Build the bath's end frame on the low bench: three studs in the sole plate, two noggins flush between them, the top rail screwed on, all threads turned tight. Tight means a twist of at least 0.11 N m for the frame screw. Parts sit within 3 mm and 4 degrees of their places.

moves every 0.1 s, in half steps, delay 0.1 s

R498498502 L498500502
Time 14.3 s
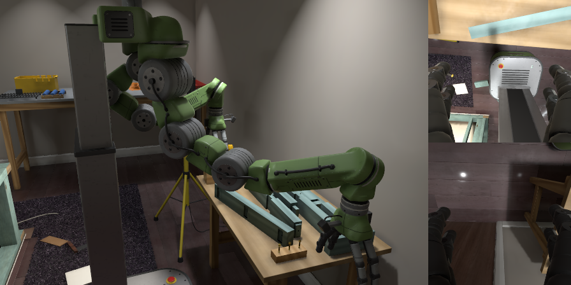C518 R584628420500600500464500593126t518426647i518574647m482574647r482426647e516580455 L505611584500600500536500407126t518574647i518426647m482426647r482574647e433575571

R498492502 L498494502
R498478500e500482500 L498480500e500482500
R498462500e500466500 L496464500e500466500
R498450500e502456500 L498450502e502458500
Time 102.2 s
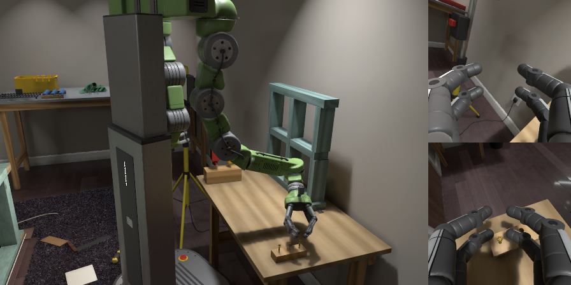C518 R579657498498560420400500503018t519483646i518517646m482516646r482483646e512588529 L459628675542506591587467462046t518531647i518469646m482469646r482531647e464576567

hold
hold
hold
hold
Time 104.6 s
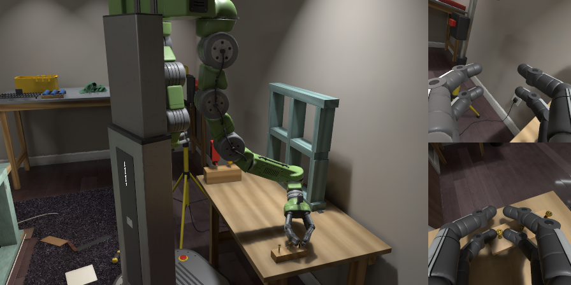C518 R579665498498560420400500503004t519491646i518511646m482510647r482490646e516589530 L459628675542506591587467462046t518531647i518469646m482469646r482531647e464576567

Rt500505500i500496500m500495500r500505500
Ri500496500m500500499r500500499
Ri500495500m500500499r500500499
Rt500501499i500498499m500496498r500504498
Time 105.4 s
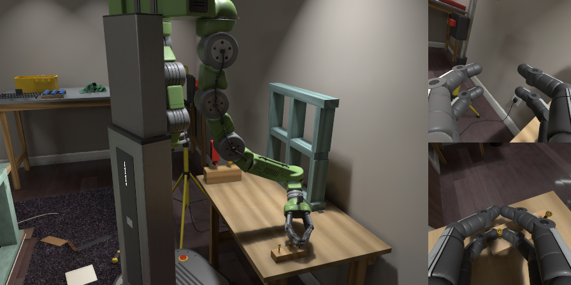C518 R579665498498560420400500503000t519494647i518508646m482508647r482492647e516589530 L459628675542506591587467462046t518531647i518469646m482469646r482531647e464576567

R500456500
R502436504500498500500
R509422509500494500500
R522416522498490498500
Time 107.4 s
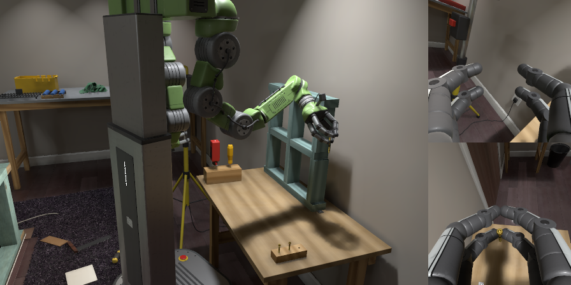C518 R609577536541559430412506453000t519495647i518508646m482508647r482492647e526569541 L459628675542506591587467462046t518531647i518469646m482469646r482531647e464576567

R524412554498484500500
R524414558498484500500
R521416560496484500500
R519420564496482500500
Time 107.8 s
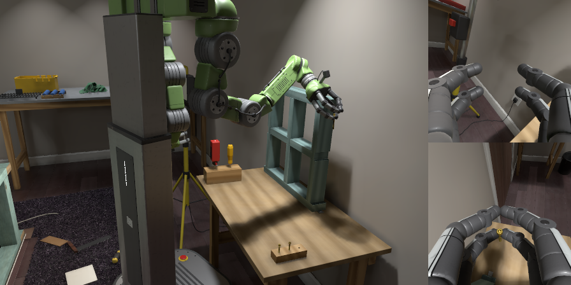C518 R614560547547558434417505445000t519495647i518508646m482508647r482492647e531562547 L459628675542506591587467462046t518531647i518469646m482469646r482531647e464576567

R517422568498482500500
R514424571498482500500
R510426575498484502500
R504428577500486504500
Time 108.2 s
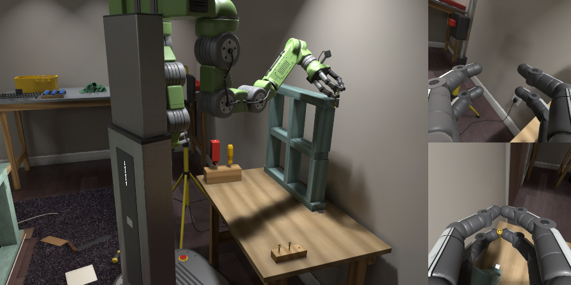C518 R619544562555557439425503434000t519495647i518508646m482508647r482492647e537551557 L459628675542506591587467462046t518531647i518469646m482469646r482531647e464576567

R498430576502486504500
R490450571504486504500
R487474563504488504500
R491502537502494504500
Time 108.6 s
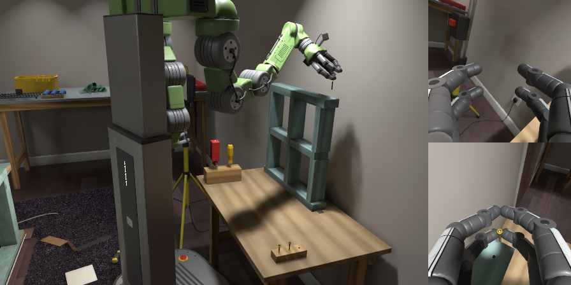C518 R619530580559559446432500427000t519495647i518508646m482508647r482492647e540536568 L459628675542506591587467462046t518531647i518469646m482469646r482531647e464576568

R495522512
R498520498
hold
hold
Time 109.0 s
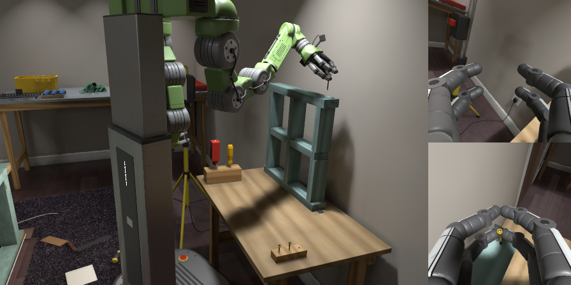C518 R618533584559560447433500426000t519495647i518508646m482508647r482492647e540538568 L459628675542506591587467462046t518531647i518469646m482469646r482531647e464576568

hold
hold
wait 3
R496498498
hold
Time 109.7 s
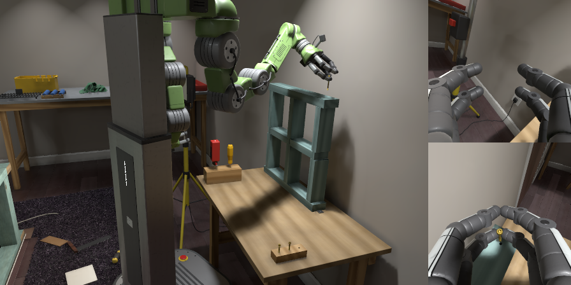C518 R618533583559560447433500426000t519495647i518508646m482508647r482492647e540538568 L459628675542506591587467462046t518531647i518469646m482469646r482531647e464576568

hold
hold
R498516498
R500534498
R500534498
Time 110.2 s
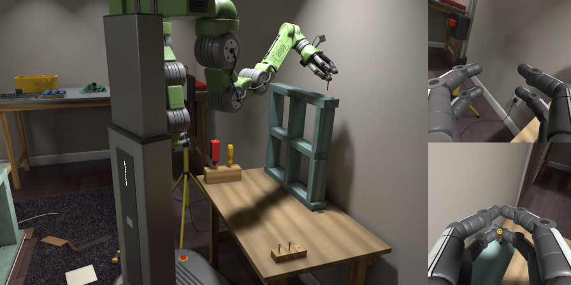C518 R618534583559561447433500425000t519495647i518508646m482508647r482492647e540539568 L459628675542506591587467462046t518531647i518469646m482469646r482531647e464576568

R498522500
R496514500
R496510500
R498508498
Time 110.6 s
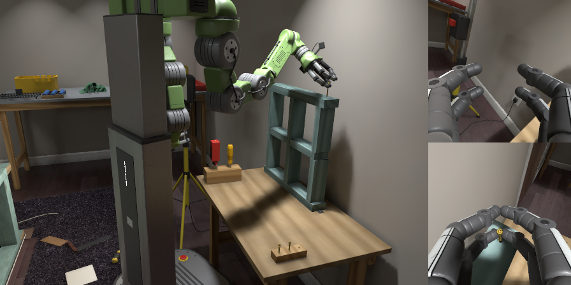C518 R618540583559560447433500426000t519495647i518508646m482508647r482492647e539543567 L459628675542506591587467462046t518531647i518469646m482469646r482531647e464576568

R498506498
R498504498
hold
hold
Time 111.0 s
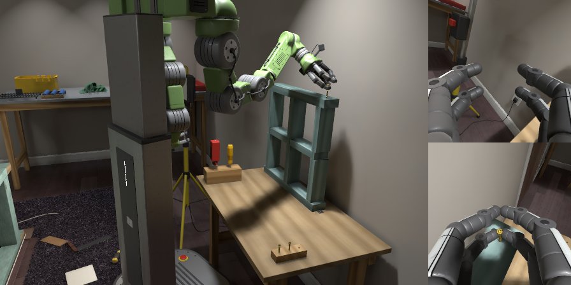C518 R618541583559561447433500426000t519495647i518508646m482508647r482492647e539544567 L459628675542506591587467462046t518531647i518469646m482469646r482531647e464576567

hold
R498506500
R498514500
R498518500
R498518500
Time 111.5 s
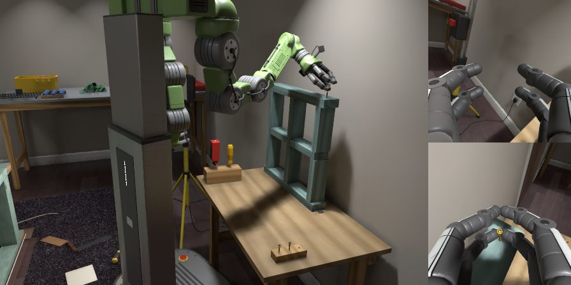C518 R618543583559560447433500426000t519495647i518508646m482508647r482492647e538546567 L459628675542506591587467462046t518531647i518469646m482469646r482531647e464576567

R498512500
R498506498
Rt500498500i500501500m500499499r500501499
Rt500492500i500506500m500505499r500495499
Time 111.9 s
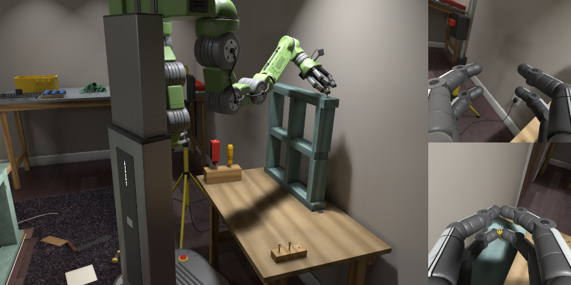C518 R618546584559561447433500426000t519495647i518508646m482508647r482492647e538547566 L459628675542506591587467462046t518531647i518469646m482469646r482531647e464576567

Rt500488500i500509500m500509500r500491500
Rm500510500r500491500
Rm500506500
Ri500503500
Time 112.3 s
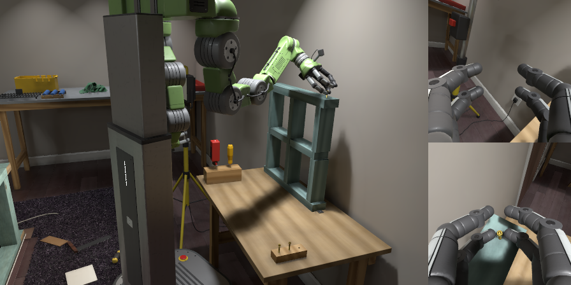C518 R618546583559560447433500426017t519483647i518516646m482517647r482483647e538547566 L459628675542506591587467462046t518531647i518469646m482469646r482531647e464576567

Rr500499500
hold
hold
R492478503t500501500i500499500m500499500r500501500
R488458503
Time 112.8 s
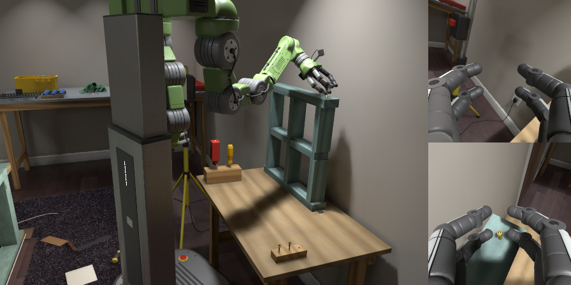C518 R618545584559560447433500426020t519483647i518518646m482518646r482482647e538546567 L459628675542506591587467462046t518531647i518469646m482469646r482531647e464576567

R492454477500506498500
R497468442498512496500
R499498414498516494500
R498526402498518494500
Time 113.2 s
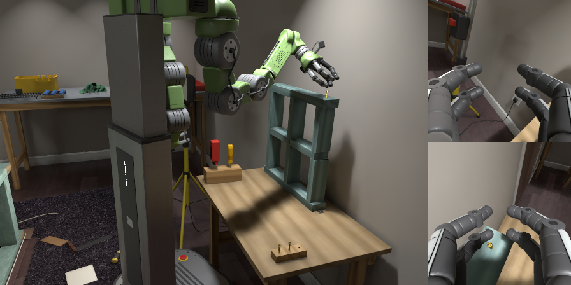C518 R617538576557559443429501429018t519483647i518517646m482517646r482483647e538543565 L459628675542506591587467462046t518531647i518469646m482469646r482531647e464576568

R492546403500520496500
R483560410500520498500
R474572422500522500500
R469578429502522500500
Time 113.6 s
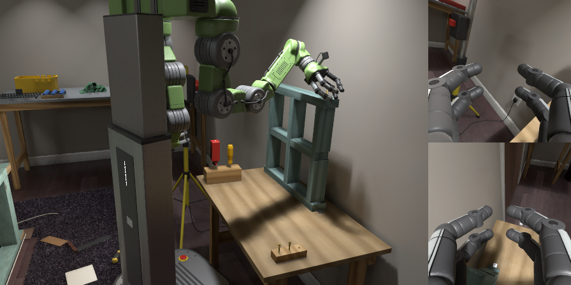C518 R614549556551558436420503440018t519483647i518517646m482517646r482483647e535552554 L459628675542506591587467462046t518531647i518469646m482469646r482531647e464576567

R467582435502522500500
R465586437500522502500
R467588441500522502500
R466588443502522502500
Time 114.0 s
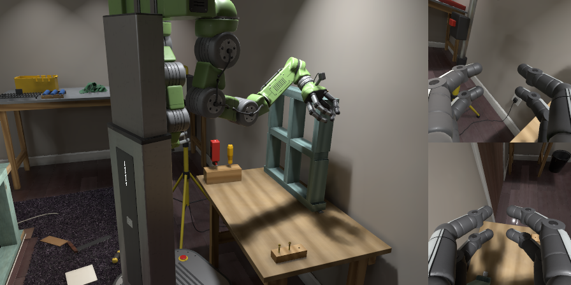C518 R606570540538559429411503455018t519483647i518517646m482517646r482483647e526564543 L459628675542506591587467462046t518531647i518469646m482469646r482531647e464576567

R466588445502520500500
R464588445500520500500
R464588447500522502500
R464588451500522502500
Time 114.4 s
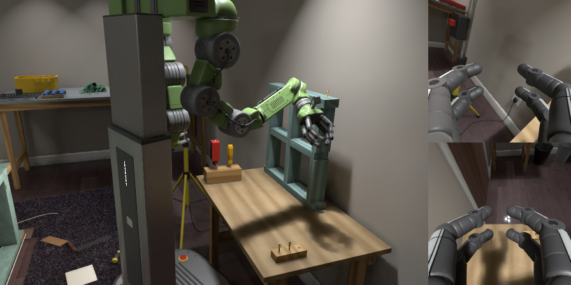C518 R599589528526559424405503470018t519483647i518517646m482517646r482483647e519572536 L459628675542506591587467462046t518531647i518469646m482469646r482531647e464576567

R462590451500522502500
R460588451502522500500
R460588453502520500500
R460588453500520500500
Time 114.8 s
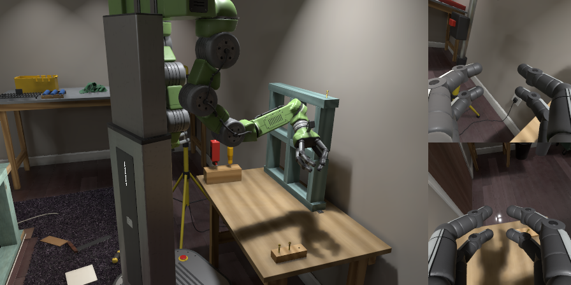C518 R590609518513560421401503485018t519483647i518517646m482517646r482483647e514579532 L459628675542506591587467462046t518531647i518469646m482469646r482531647e464576567

R460588451500520500500
R460588451500520500500
R458586451502520500500
R456586450502520500500
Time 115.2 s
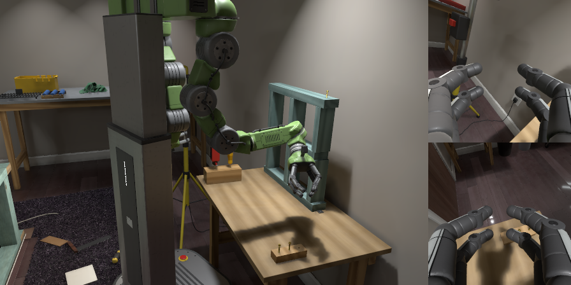C518 R582626508502560420400502499018t519483647i518517646m482517646r482483647e510583529 L459628675542506591587467462046t518531647i518469646m482469646r482531647e464576567

R456586452502522500500
R455584454500522502500
R461582461500518502500
R468578471500514502500
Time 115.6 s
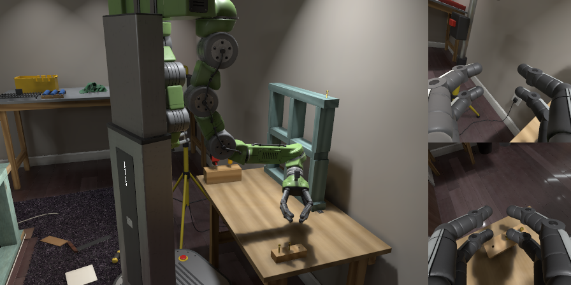C518 R571647497487560421401501517018t519483647i518517646m482517646r482483647e508587528 L459628675542506591587467462046t518531647i518469646m482469646r482531647e464576567

R481562484502508502500
R494542496
R500520500
R500506502
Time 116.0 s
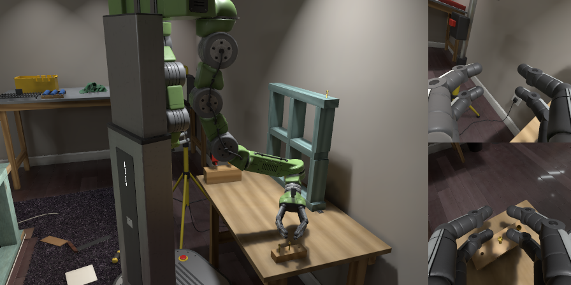C518 R569657495483560422402500521018t519483647i518517646m482517646r482483647e510589528 L459628675542506591587467462046t518531647i518469646m482469646r482531647e464576567

hold
R498498500
R498500500
R498514500
